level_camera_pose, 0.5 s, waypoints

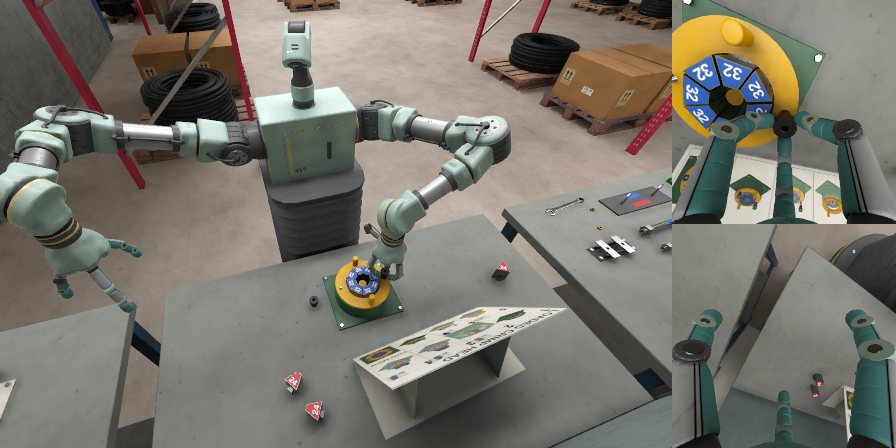R -481 549 347, 0 100 0, 95 0 30, 142, tips 0 -82 147, 71 41 147, -71 41 147. L 146 751 513, 0 100 1, 37 -1 93, 27, tips 0 23 147, 17 -12 147, -18 -9 146. Base. Camera 1702, 0 73 69, 100 0 0
R380637337500600500595500530142t500500500i500500500m500500500 L537688378500600501537499593027t500500500i500500500m500500500 B500500500

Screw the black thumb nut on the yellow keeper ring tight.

L537688378500600500470500596036t500503500i505498499m495496500 B500499500
